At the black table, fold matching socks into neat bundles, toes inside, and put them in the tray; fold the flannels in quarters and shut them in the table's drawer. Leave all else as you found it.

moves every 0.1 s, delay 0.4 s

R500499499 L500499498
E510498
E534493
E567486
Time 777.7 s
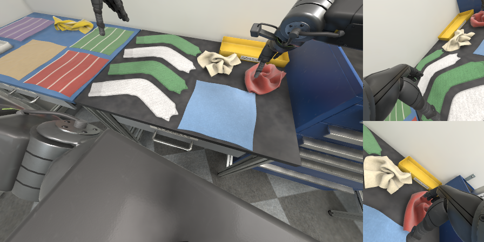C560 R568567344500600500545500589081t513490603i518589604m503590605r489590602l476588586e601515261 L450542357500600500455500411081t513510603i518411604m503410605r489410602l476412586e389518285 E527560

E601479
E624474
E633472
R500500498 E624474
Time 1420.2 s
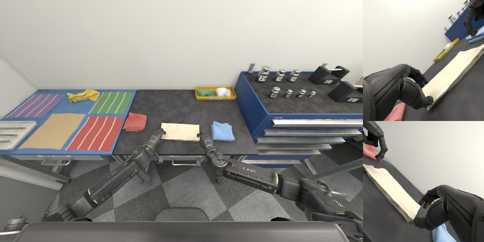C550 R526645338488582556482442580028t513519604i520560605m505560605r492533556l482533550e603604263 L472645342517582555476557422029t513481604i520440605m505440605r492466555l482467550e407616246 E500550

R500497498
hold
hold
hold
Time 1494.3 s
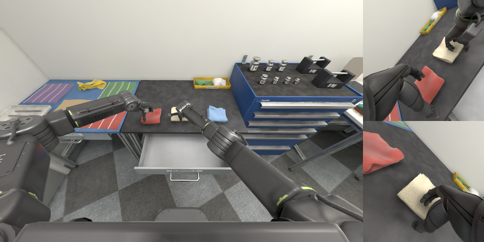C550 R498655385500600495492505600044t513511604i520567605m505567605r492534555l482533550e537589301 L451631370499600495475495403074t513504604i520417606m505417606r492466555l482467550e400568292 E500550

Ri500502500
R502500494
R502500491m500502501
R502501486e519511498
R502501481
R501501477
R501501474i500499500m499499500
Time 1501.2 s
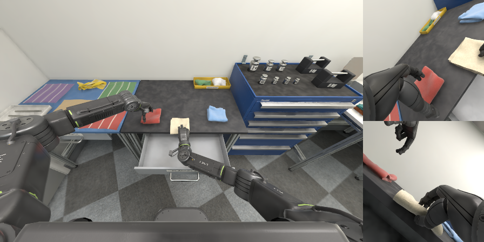C550 R499657362494564576495423564015t513523605i520550606m505552606r492534555l482533550e561617275 L451631370499600495475495403074t513504604i520417606m505417606r492466555l482467550e399568292 E500550

Rt500508499i499491497m500492498
R501499499t500503499i499495498m500492498
Rt500506498m499495498
Rt501513497i497493498m499494497l500500499
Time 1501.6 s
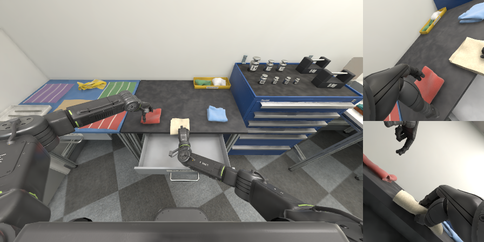C550 R499656361494564576495423564009t513524606i521545606m506546607r492534555l482533550e561617274 L451631370499600495475495403074t513504604i520417606m505417606r492466555l482467550e399568292 E500550

Rt501519495i496490497m499492495r500500498l501500498
Rt502522494i496488496m499490495
Rr500500497l501500498
Rt502521493l501500498
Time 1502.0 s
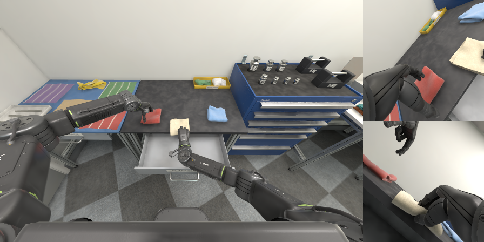C550 R499656361494564576495423564007t513524605i522544606m506545607r492533555l482533550e561617274 L451631370499600495475495403074t513504604i520417606m505417606r492466555l482467550e400568293 E500550

Rt501521493r500500498
R501497498499500500500r500500498l500500498
R501493497498500500500m498489494r500500498l500500498
R502489495497500500500r500500498
R503486494497500499500r500500498l500500498
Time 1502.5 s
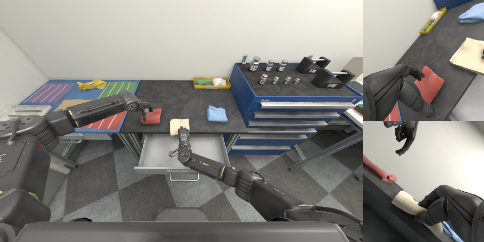C550 R499656361494564576495423564006t513525605i523543606m506544607r492533552l483533547e561617274 L451631371499600495475495403074t513504604i520417606m505417606r492466555l482467550e399568293 E500550

R503484492496500499500r500501498l500501498
R504483491496500500500
R505483490495500500500t502521493r500501499
R506483488495500500500r500501499l500501499
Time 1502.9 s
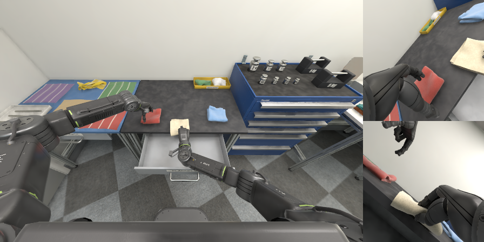C550 R499654360494566575495425566005t513525605i523543606m507544607r492533550l482533545e564617274 L451631370499600495475495403074t513504604i520417606m505417606r492466555l482467550e400568292 E500550

R507484486494500499500
R507485484493500499500
R508486484492500499500r500501499l500501500e517496498
R509488483492500500500
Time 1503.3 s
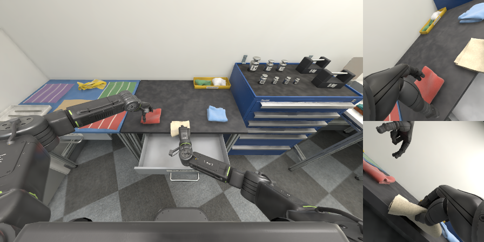C550 R500649357495570571495429570005t513525605i523543606m507544607r492534548l482534543e568617272 L451631370499600495475495403074t513504604i520417606m505417606r492466555l482467550e399568292 E500550

R508491484493500500500
R507495485493500500500r499501500
R505499487493500499500
R505503488494500499500
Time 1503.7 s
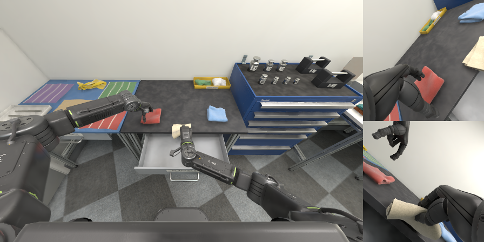C550 R502645353495576565494434575005t513525605i523543606m506544606r492535547l482535543e574616271 L451631370499600495475495403074t513504604i520417606m505417606r492466555l482467550e399568293 E500550

R504506490494500499500
R504507491495500500500
R503506493496500500500
hold
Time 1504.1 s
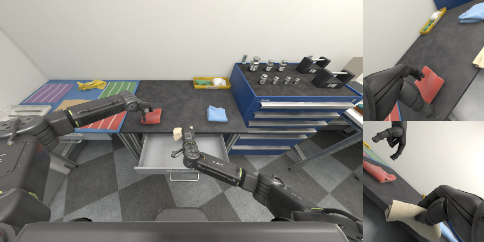C550 R504644347496581558494441581005t513525606i523542606m506543606r491536547l482535543e577616270 L451631370499600495475495403074t513504604i520417606m505417606r492466555l482467550e399568293 E500550

R501501498
hold
hold
Ri495490496
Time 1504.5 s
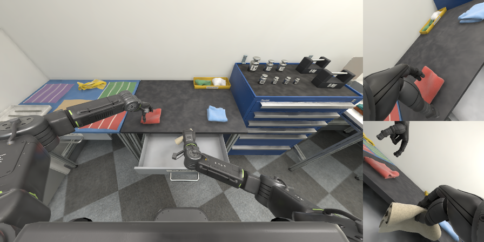C550 R505646345496584554494445584005t513525606i523542606m506543606r491536547l482535543e578616269 L451631370499600495475495403074t513504604i520417606m505417606r492466555l482467550e399568293 E500550

hold
hold
Rt502522493
hold
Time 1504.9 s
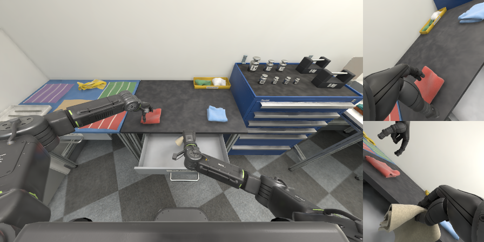C550 R505646345496584554494446584005t513525606i523542606m506543606r491536547l482535543e578616269 L451631370499600495475495403074t513504604i520417606m505417606r492466555l482467550e399568293 E500550

hold
hold
hold
hold
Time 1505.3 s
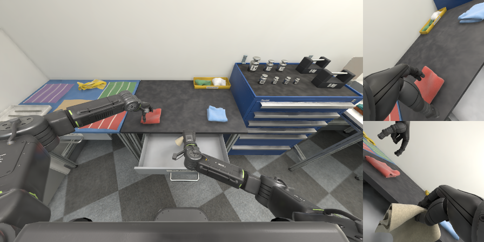C550 R505646345496584554494446584005t513525606i522542606m506543606r491536547l482535543e578616269 L451631370499600495475495403074t513504604i520417606m505417606r492466555l482467550e399568293 E500550

hold
hold
hold
hold
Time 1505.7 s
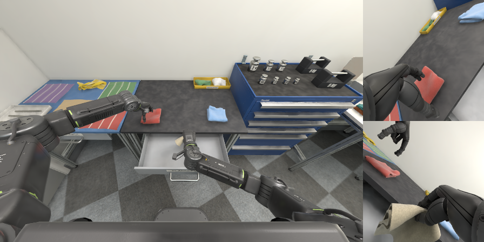C550 R505646345496584554494446584005t513525606i522542606m506543606r491536547l482535543e578616269 L451631370499600495475495403074t513504604i520417606m505417606r492466555l482467550e399568293 E500550

hold
hold
hold
hold
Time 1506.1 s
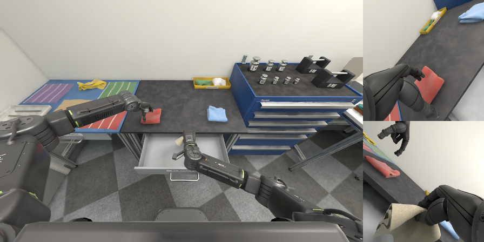C550 R505646345496584554494446584005t513525606i522542606m506543606r491536547l482535543e578616269 L451631370499600495475495403074t513504604i520417606m505417606r492466555l482467550e399568293 E500550

hold
hold
hold
hold
R500503503
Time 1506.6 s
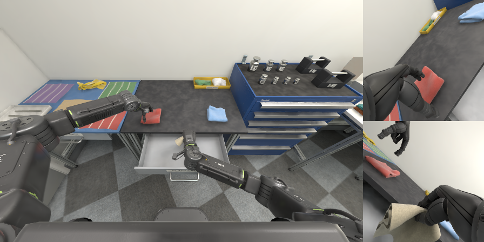C550 R505646345496584554494446584005t513525606i522542606m506543606r491536547l482535543e578616269 L451631370499600495475495403074t513504604i520417606m505417606r492466555l482467550e399568293 E500550

R500507508
R501513515
R501517519
R501523521e489498510
R501526519
R500527515
R501527509
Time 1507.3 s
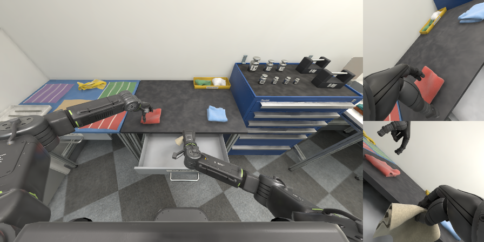C550 R505649348496584554494446584005t513525606i522542606m506543606r491536547l482535543e576616270 L451631371499600495475495403074t513504604i520417606m505417606r492466555l482467550e399568293 E500550

R500524503499500500500
R501521497498500500500
R501516492496500500500
R501513487495500500500
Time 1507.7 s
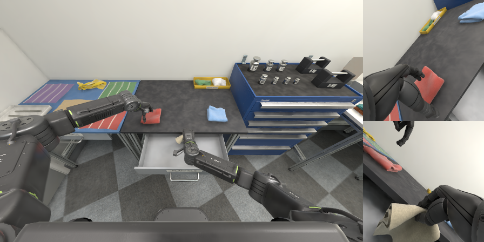C550 R505658355496584554494446584005t512525606i522542606m506543606r491536547l482535543e571616272 L451631370499600495475495403074t513504604i520417606m505417606r492466555l482467550e399568292 E500550

R500512484493500500500
R500513482492500499500
R500514480491500499500
R501514480491500499500e503501497
